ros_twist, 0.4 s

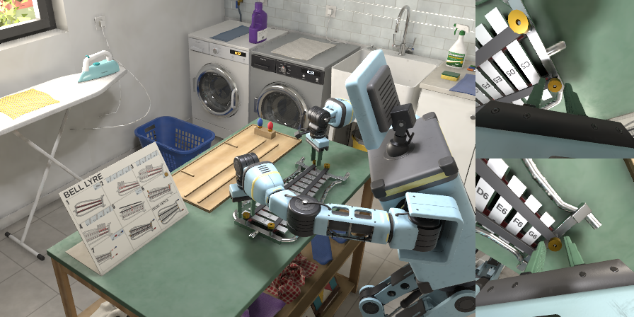R 371 -393 66, -1 0 -100, 52 -85 -1, 36. L 608 19 66, 0 0 -100, 91 41 0, 37. Base. Camera 408 1421 1145, 14 -85 -51, -99 -16 0

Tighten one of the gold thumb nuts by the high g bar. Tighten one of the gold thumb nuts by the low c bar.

right_twist: {linear: {x: 0.000, y: 0.000, z: 0.000}, angular: {x: 0.00, y: 0.00, z: -1.02}}
right_gripper: {position: 0.019}
left_twist: {linear: {x: 0.000, y: -0.001, z: -0.001}, angular: {x: 0.00, y: 0.00, z: -1.02}}
left_gripper: {position: 0.019}
cmd_vel: {linear: {x: 0.000, y: 0.000}, angular: {z: 0.000}}
